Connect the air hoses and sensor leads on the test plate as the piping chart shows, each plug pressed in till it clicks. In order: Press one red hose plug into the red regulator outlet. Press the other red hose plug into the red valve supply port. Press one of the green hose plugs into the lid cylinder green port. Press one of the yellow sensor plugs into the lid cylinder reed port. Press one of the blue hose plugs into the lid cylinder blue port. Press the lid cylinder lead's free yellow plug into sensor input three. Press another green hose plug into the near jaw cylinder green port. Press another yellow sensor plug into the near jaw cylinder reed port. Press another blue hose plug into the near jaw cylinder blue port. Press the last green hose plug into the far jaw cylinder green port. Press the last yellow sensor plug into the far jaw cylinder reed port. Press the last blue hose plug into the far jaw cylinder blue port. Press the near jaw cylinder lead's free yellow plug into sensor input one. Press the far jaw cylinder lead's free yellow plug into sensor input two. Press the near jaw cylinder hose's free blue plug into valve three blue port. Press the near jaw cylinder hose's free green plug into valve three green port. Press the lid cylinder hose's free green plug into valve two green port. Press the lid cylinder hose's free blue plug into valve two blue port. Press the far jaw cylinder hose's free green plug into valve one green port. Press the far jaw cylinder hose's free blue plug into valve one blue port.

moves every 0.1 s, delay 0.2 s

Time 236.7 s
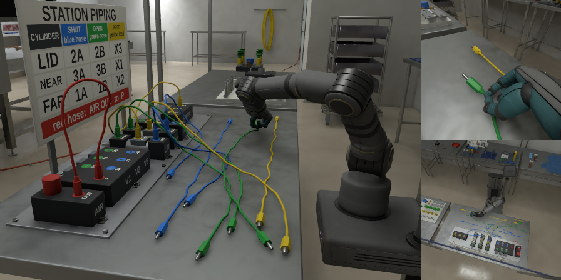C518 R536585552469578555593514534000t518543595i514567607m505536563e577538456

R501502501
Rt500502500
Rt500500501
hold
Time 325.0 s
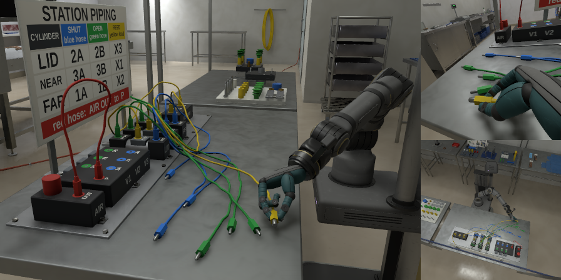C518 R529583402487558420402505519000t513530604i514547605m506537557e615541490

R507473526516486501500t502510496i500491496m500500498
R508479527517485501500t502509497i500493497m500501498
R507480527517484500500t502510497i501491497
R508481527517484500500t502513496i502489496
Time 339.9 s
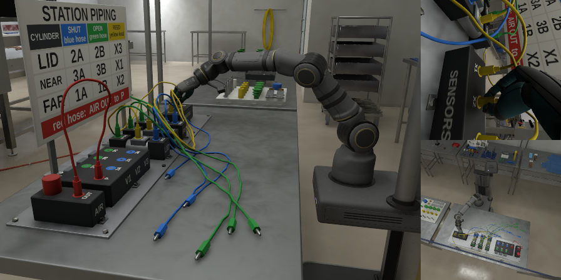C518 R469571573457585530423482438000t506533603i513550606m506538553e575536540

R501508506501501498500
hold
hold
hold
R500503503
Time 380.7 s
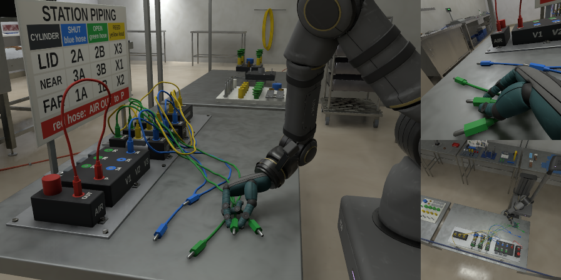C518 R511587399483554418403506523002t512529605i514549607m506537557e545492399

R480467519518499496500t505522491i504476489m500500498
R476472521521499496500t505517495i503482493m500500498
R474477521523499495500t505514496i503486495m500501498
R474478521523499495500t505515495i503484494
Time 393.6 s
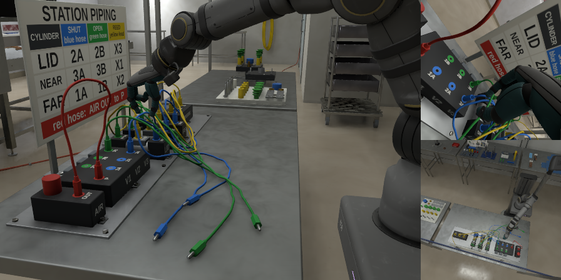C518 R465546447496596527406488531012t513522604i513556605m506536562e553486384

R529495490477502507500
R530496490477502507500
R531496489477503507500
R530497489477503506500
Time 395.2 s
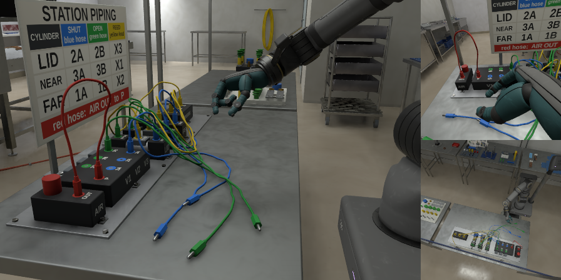C518 R506541428464566433413502549011t513522604i513556605m506536562e592476395

R500500500
hold
hold
hold
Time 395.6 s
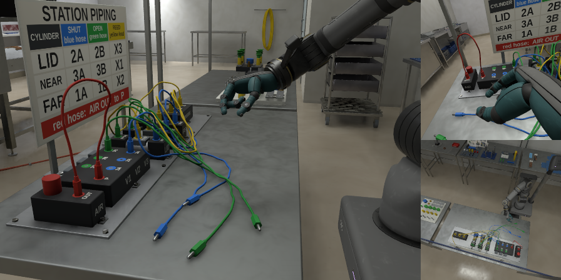C518 R510541426462557427413505549011t513522604i513556605m506536562e594476395

hold
hold
R499501501
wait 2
R499500500
hold
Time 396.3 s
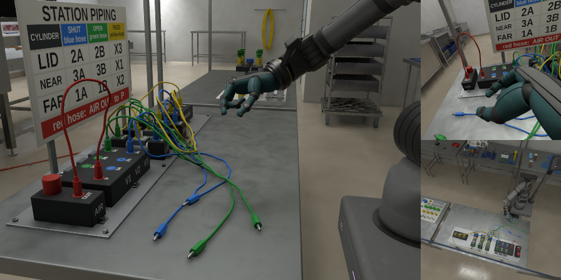C518 R510541426462557427413505549011t513522604i513556605m506536562e593476395

hold
B500504500
B500516500
B501532500
B501547501
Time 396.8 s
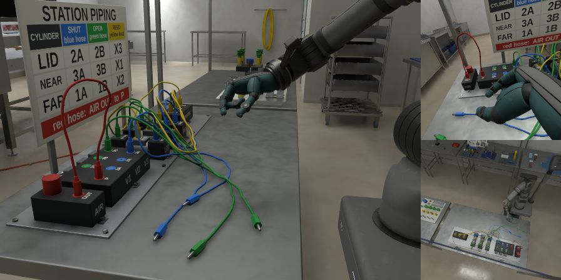C518 R510541426462557427413505549011t513522604i513556605m506536562e593476395

B501555501
B501556501
B501549500
B501536500
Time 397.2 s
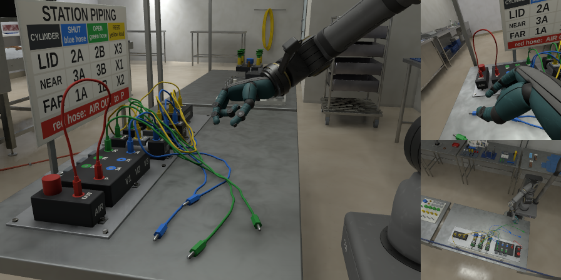C518 R506541407462557427413505549011t513522604i513556605m506536562e590476379

B500519500
hold
hold
hold
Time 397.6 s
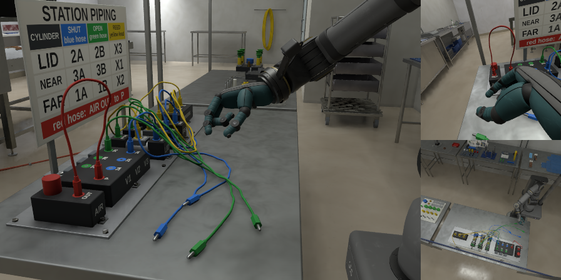C518 R503541394462558427413505549011t513522604i513556605m506536562e586476364

hold
hold
hold
R499509501
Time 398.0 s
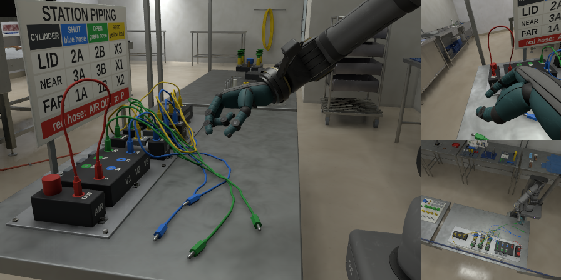C518 R503541395462558427413505549011t513522604i513556605m506536562e587476364

R499520501
R499534501
R499543502
R499549502
R499551503
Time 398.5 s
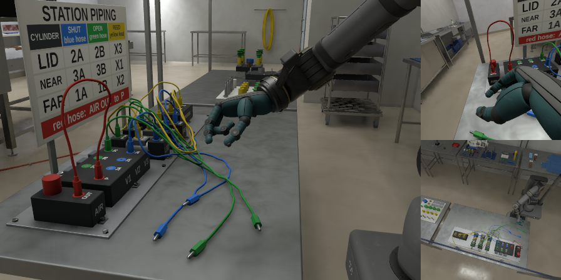C518 R503545395463557427413505549011t513522604i513556605m506536562e580476364

R500549502
R500546501
R500538501
R500528500
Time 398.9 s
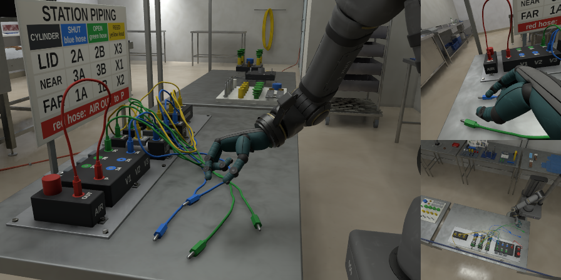C518 R503564395463557427413505549011t513522604i513556605m506536562e556482366

R500516500
hold
hold
hold
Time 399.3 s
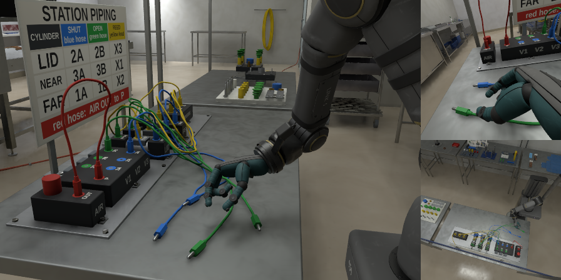C518 R503575396462557427413505549011t513522604i513556605m506536562e545488370

R495503493500500499500
R490508485500501499500
R485512475
R483515472
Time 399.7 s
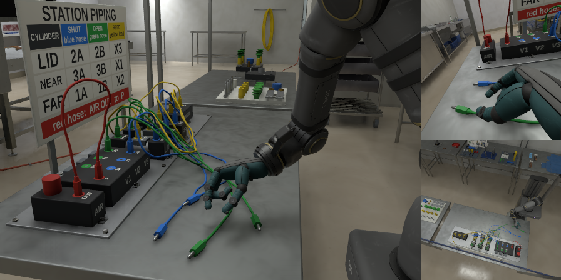C518 R503576395462558427413505549011t513522604i513556605m506536562e545488370

R485517474501501500500e490505488
R488520479
R492520486
R495518492
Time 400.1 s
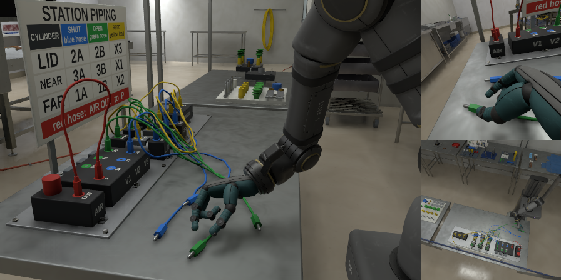C518 R497581386462558428413505550011t513522604i513556605m506536562e543489367

R498511498
hold
hold
Rt500503500i499498500
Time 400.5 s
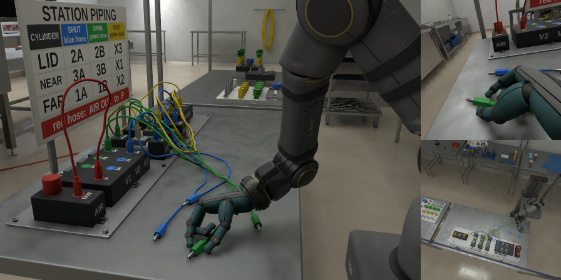C518 R495587382461558428414505550011t513522604i514555605m506536562e538493366

Rt500505500i499496500
hold
R500503499t500505500i500495500
Rt500505500i500494500
Rt500501500i500493500
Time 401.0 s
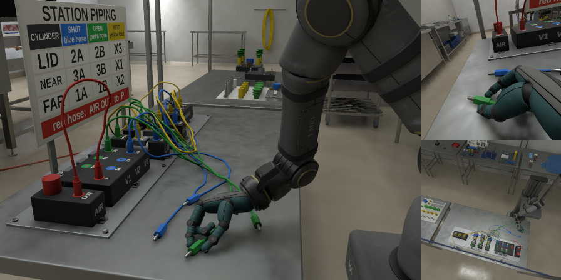C518 R495587383461558429414504550006t513526605i514554606m506536562e538493366

Rt500505498i500493497
Rt501514495i501485494m500500498
Rt502522491i503477489m500500497
Rt502522491i503477490
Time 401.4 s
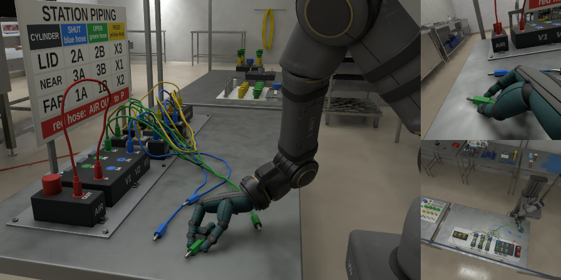C518 R495587383461558429414504551004t513528605i514552606m506536562e538493366

Rm500500497
Rm500500497
R500499500500500499500
R500489501m500500497
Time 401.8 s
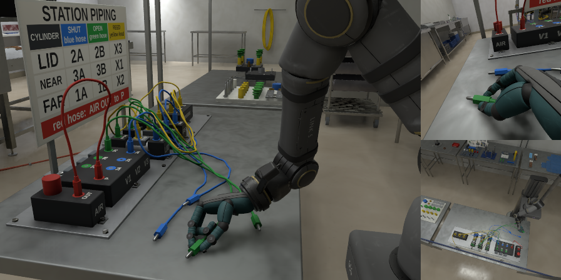C518 R495587383461558428414505550001t514530604i516551605m506537559e538493366

R500477503501500499500
R497465510506498499500t504518493i501481492m500500498
R493463517512495499500t506511497i499488496m500500498
R488468522517492498500t507513496i500487495
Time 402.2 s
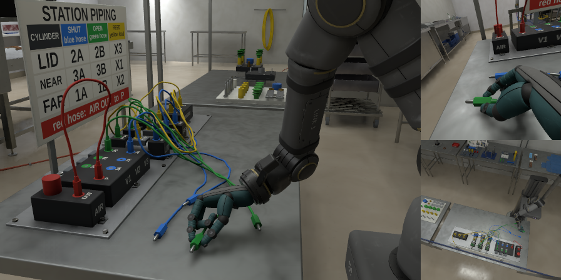C518 R495584383462559429414505551000t510530604i516550605m506537555e541490365

R485477525520491497500t507510497i501491497m500501498
R484483525521491497500
R483486526522492497500t503511496
R483486525522491498500t501512496i502490496
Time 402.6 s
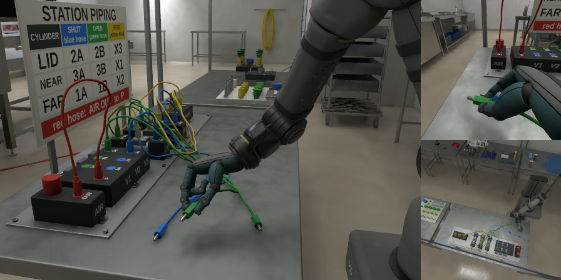C518 R491573391470573439410498543003t513528604i513550605m506537553e552483362

R483486525522492498500t500511497i501491497e497500494
R484486525521491497500e495501494
R484486524522491497500t501513496i502488496
R484486525522491497500t501515494i502486495
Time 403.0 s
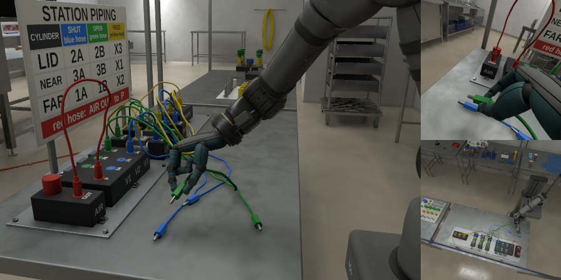C518 R486568400477588458406490531003t514528604i513551605m506538552e553482361

R484487525522491498500t501513496i502488496
R483488524522491498500t501515495i502486495
R483487524521491498500t501517494i503483494
R484487524522492497500t502519492i504481492
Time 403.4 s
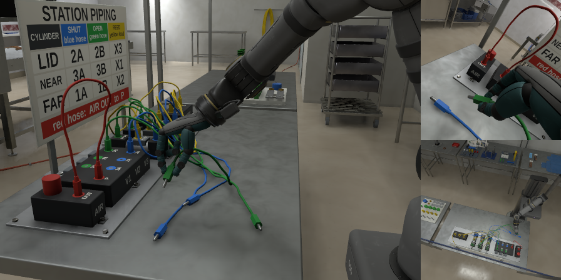C518 R481564408483596478403488519003t514529604i513551605m506538552e550483360

R484487524522492497500t502521491i504479491
R483489524522492497500t503522490i502479490
R480490526521491498500t505521491
R476492527520491498500t507521491e479515501
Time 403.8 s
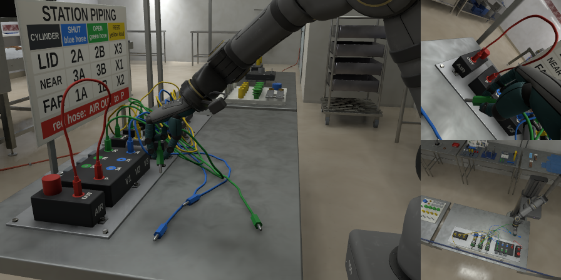C518 R476560417488599502401487505001t511530604i518550605m506538552e548485359

R471494529520492498500
R467497529519493498500
R463499531518494498500
R461501530515494499500
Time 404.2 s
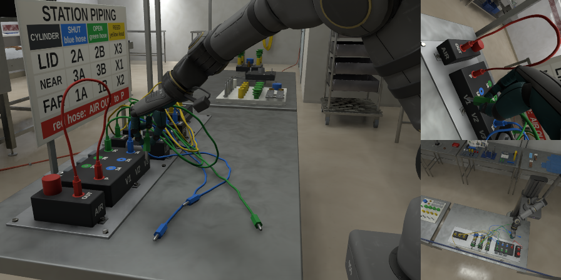C518 R466557429489595528401491490002t512529604i513549605m506538552e541490359

R460503529513494499500
R460504527512495499500
R461505527512495499500
R461506525511496500500
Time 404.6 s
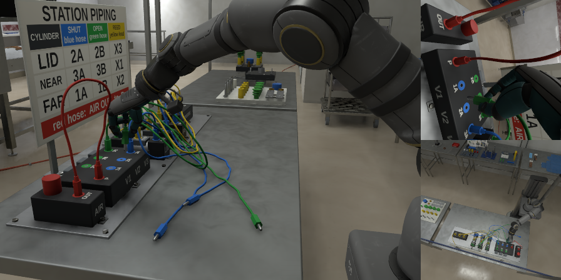C518 R452557439488589544402496482002t513529604i513549605m506538552e531499365

R463508524510496500500
R470513518507497500500
R478516512
R487512505
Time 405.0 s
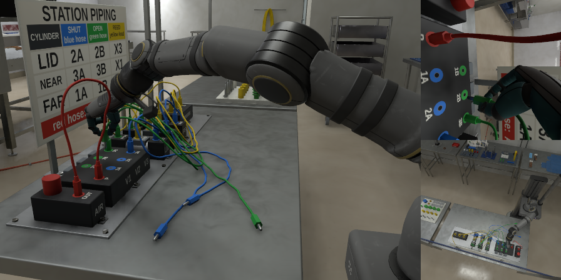C518 R439559448487583555403501477002t513529604i513549605m506538552e525513374

R494506502501500501500
Rt502516494i502486495
Rt502510497i501492498
hold
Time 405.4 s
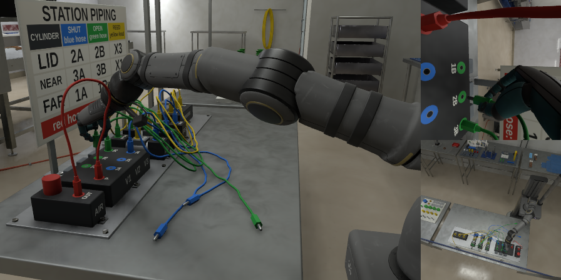C518 R434563450487581556403501476002t513529604i513549605m506538552e523521380

Ri502491497
Rt501510497
R501499500
hold
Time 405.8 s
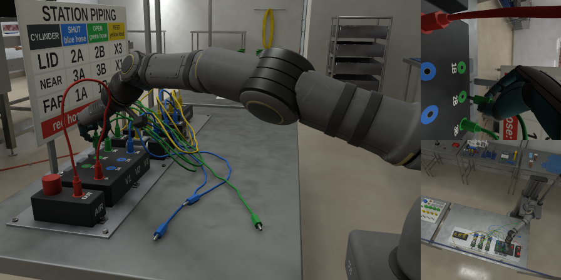C518 R434563450486581557403501476003t514529604i513551606m506538552e523521380

hold
hold
R501503499
R502507499
R502509499
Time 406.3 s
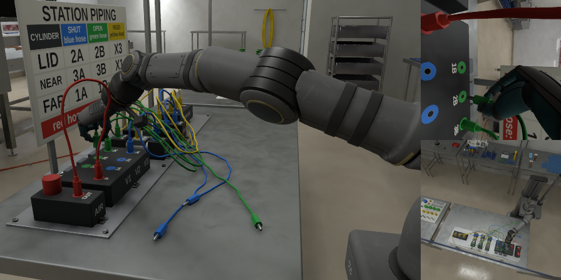C518 R434563450486581557403501476003t514528605i514550605m506538552e523521379

R502509500
hold
hold
hold
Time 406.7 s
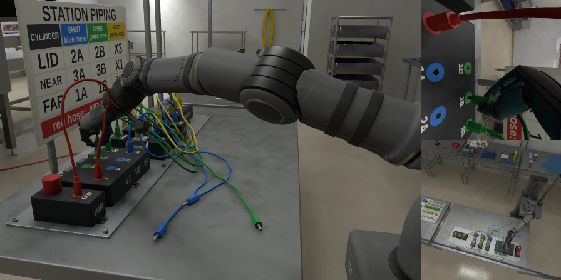C518 R435566450486581557403501476003t514529605i514550605m506538552e523521378

Rt500511496
R500500501t500513495i501489496
R500501501500500499500t500514495i501487495
R500501501500500498500t501514495i502486495
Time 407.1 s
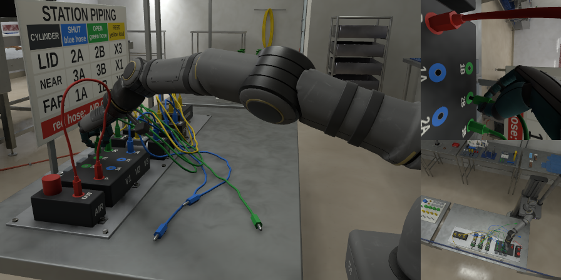C518 R435566450486581557403501476003t514529604i514551606m506538552e523521378

R500501500500500497500
R500501500500500497500
R500502500500500497500
R500502501t501516494i502485494
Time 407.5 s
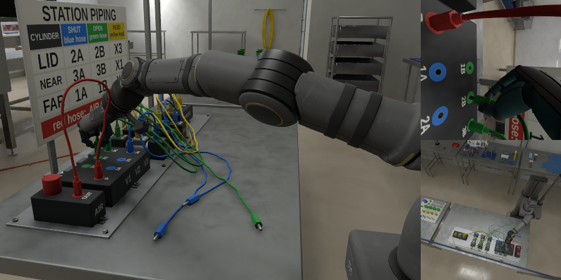C518 R435567450488581557403502476002t513529604i513551605m506538552e523522379

R500504501500500498500t502519492i503482492
R501506501500500498500t502522491i504479491
R502510501t503524489i505476489
R503514502t503527487i505474487
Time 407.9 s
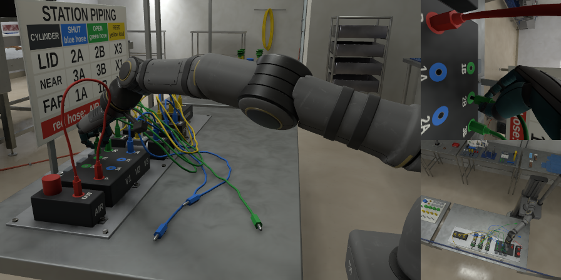C518 R435567450490582557403505476002t513530604i513550605m506538552e522523380

R503517503t504530485i506472485
R503517503t504529485i506471485
R504516504499500498500
R503512504t507527486i506470484
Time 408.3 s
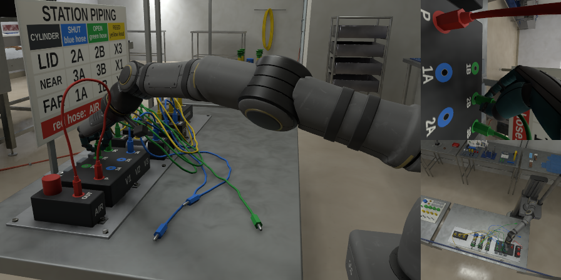C518 R435569450490581557403505475001t510531603i513551605m506538552e522524380

R504507503
R504507503
hold
hold
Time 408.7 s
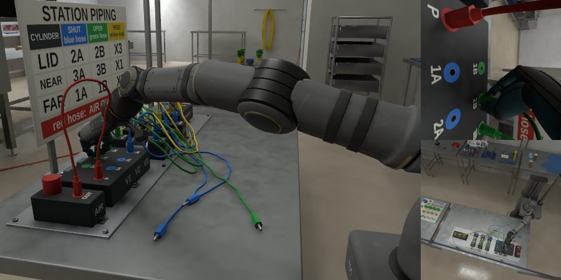C518 R435572450490582557403506475000t511532603i513552606m506538552e522525380

hold
R502502501
R501498500
R500496500
R501496500
R501496500
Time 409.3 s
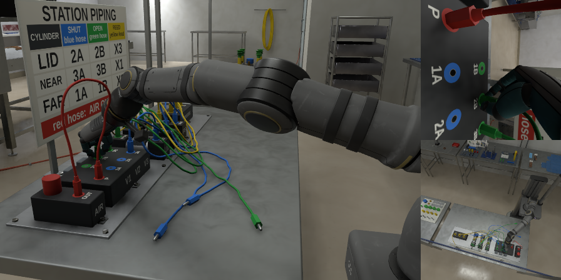C518 R435572450491582556403506475000t511532603i513552606m506538552e522525380

hold
hold
hold
R501497499t502514495i502483494
R500498499t499500500i500499500
